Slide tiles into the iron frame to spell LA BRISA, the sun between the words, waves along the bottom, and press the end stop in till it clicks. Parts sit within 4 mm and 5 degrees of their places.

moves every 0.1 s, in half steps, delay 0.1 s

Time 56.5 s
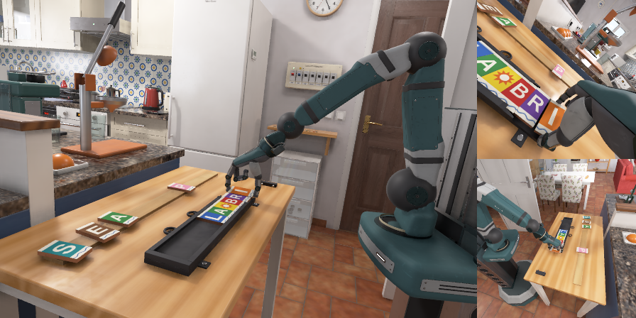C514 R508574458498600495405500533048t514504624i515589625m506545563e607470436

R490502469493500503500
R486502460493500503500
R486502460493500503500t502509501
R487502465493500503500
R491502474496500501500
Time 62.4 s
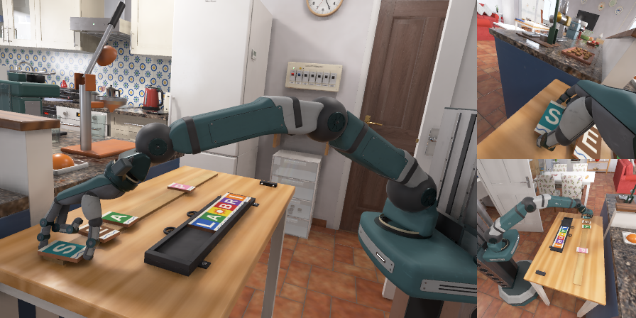C514 R431575364492591460402500518049t515503625i515590625m506544574e547513410

Rt500508501i501491501m500500497
Rt500510500i501490500
R500496500t499510500m500500497
R500480500m500500497
R505460505m500500497
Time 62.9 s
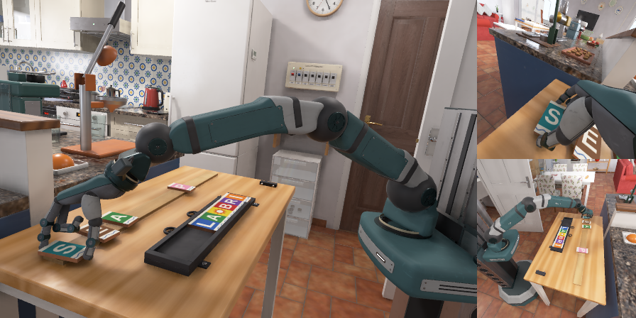C514 R431575364492591460402500518048t515503625i515588626m506544571e547513410

R521450525502500500500t501509500m500500497
R540452545506498499500
R554470563508498500500m500500497
R562488574508498500500
R565498577509500498500m500500497
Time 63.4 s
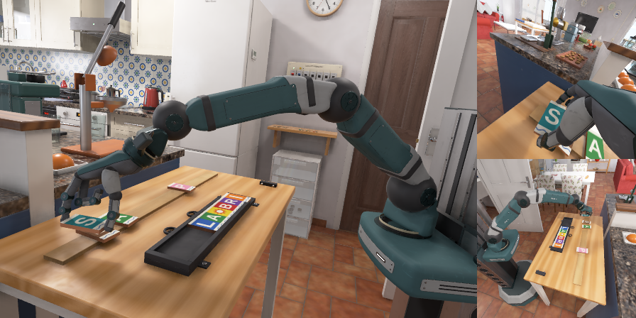C514 R438565373492593463402499517048t515503624i515588625m506544567e555500415

R567500578511500498500
R565500579511500498500
R565498579511500498500m500501498
R567498580511500496500
R567500581511502496500
